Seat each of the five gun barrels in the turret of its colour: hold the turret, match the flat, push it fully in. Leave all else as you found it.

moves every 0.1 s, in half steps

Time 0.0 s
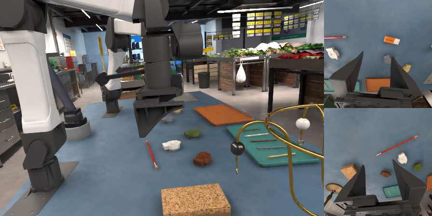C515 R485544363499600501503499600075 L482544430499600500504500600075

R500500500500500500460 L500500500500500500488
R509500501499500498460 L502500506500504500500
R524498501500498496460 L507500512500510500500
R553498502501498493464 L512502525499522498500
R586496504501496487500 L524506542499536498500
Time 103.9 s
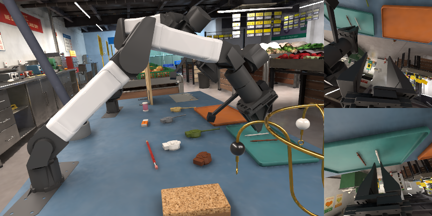C515 R569564397558581503491502600013 L544526429571569484512511599057

hold
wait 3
R497524503
R498528505
R496532506
R496534506499502503500
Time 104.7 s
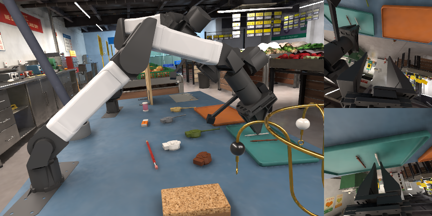C515 R568566398557582503491502600013 L544526429571569484512511599057

R497534503
R499530503
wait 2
R498516501
R500508500500500500495
R500506500
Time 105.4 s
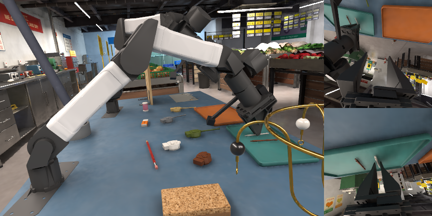C515 R569567398558582503492502600008 L544526429571569484512511599057

R501508502500500500497
hold
R499506503500500500497
hold
R500508500
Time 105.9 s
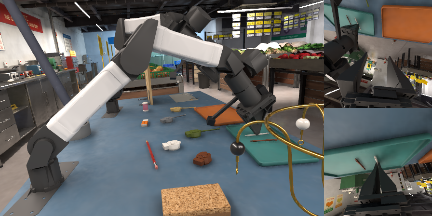C515 R569567398558582503492502600003 L544526429571569484512511599057

R500508500500500500504
hold
hold
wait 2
R501496502 L495508504503506503506
R503484501 L488510507506514504500
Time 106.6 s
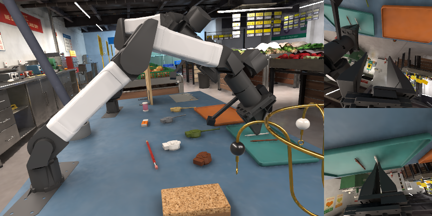C515 R569567398558582503492502600003 L545526429571569483514510599057

R504460494504504498500 L472520494509530507500
R507436486508508499500 L457526479512544508500
R505424459515516500500 L447528455516556508500
R504418425525524503500 L435530425516566508500
R496426389535538507500 L422540394518572508500
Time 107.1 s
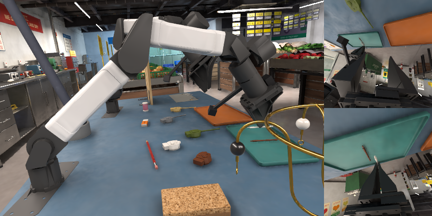C515 R569558390555583505501493600003 L535533421557576468547502588063

R488434369543546511500 L416554374519576510500
R479442364550554512500 L409562371519576510500
R470450374553554513500 L399564379520574511500
R461456395554556515500 L391562387517572510500
R459458415554556515500 L391560391516570508500
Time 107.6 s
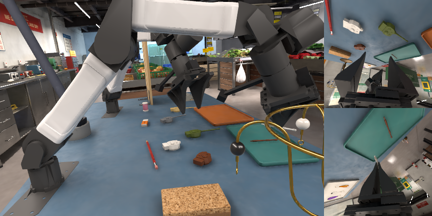C515 R566549366552584513536464586003 L518543398534583455582497557063

R458456433554556517500 L399562405515562509500
R460452449554556515500 L412564421515552509500
R463448461551552514500 L433564447515538509500
R466448469547548513500 L452558468514526507500
R472454475538540513500 L470546484511516506500
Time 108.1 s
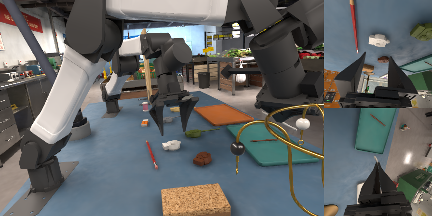C515 R559541354550583524568445548003 L502554382514588454597498526063

R477464481530530509500 L484532493509508505500
R482476488517518506500 L490522497
hold
R491488499505504502500
hold
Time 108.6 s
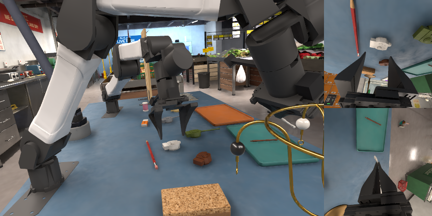C515 R557538352550582528576443531003 L501557382511589456597499523063

hold
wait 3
L494506496498502501500
L494502496497502499500
L492512497496502500500
L490520497496500502500
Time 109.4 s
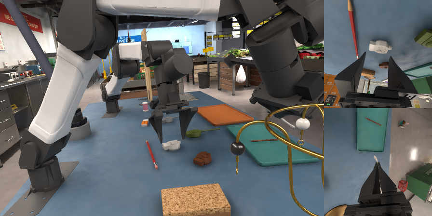C515 R557538352550582528576443531003 L500560382511589456597499523063

L491516495
L493508492
hold
hold
L495488493
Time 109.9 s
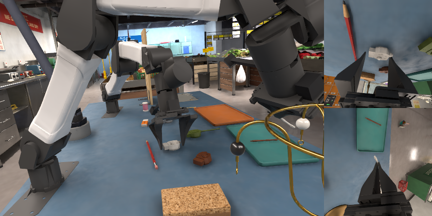C515 R557538352550582528576443531003 L500565382511589456597500524063

hold
L494490496497500499500
L497492497497500499500
hold
L498486496497500499500
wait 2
L500478496497500497500
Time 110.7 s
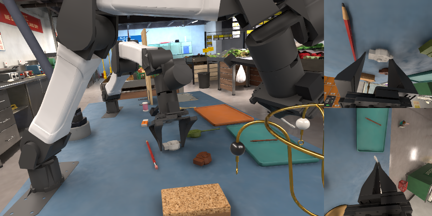C515 R557538352550582528576443531003 L500566382511589456597500523063

L502470495
L504468494496498495500
L504468494494498496500
hold
hold
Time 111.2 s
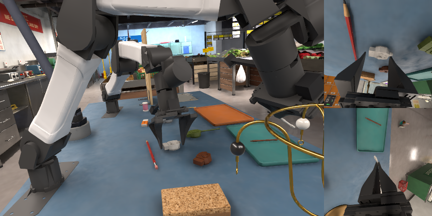C515 R557538352550582528576443531003 L500564382512589456597499524063

hold
L501482497
L501488497497500499500
L502498499500500500500
L499498498
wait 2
L500502500
L500508500500500500500
L499518503503500501500
L498524505505500502500
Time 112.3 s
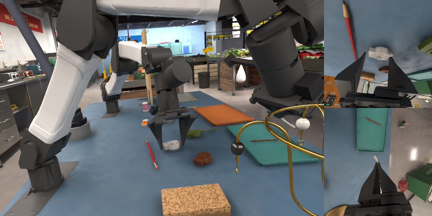C515 R557538352550582528576443531003 L500565382511589456597499524063

L500524504
L497524503
hold
hold
L502512504503500501500
L503504503
L501502502500500500500
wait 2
